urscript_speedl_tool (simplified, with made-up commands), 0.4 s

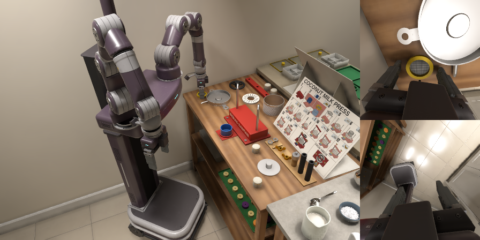R -157 747 721, 1 100 0, -45 0 -89, 78. L 30 1049 1563, 0 100 0, -3 0 -100, 90. Base. Camera 1831, -7 63 78, 99 11 0

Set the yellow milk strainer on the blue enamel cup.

right: speedl(in_tool([0.000, -0.001, 0.000, 0.00, 0.00, 0.00]), a=5)
right: rq_move(42)
left: speedl(in_tool([-0.001, 0.000, 0.015, 0.00, 0.00, 0.00]), a=5)
left: rq_move(11)
set_base([0.000, 0.000, 0.000])
